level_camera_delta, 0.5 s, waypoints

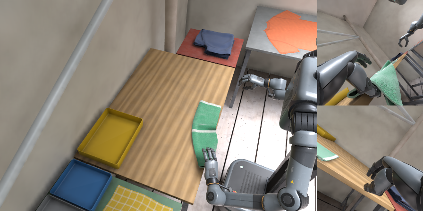R 554 1156 1186, -58 77 27, -70 -64 32, 23, tips 17 27 124, 25 67 124, 6 67 125, -14 67 121. L 272 1207 677, -6 52 85, 3 85 -52, 81, tips 17 2 124, 28 -95 124, 6 -95 125, -17 -96 121. Base. Camera 1234, 0 75 66, 100 0 0

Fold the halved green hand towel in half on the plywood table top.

R500500500500500500501t500500500i500500500m500500500r500500500 L509467493500510499499t500499500i500500500m500500500r500500500
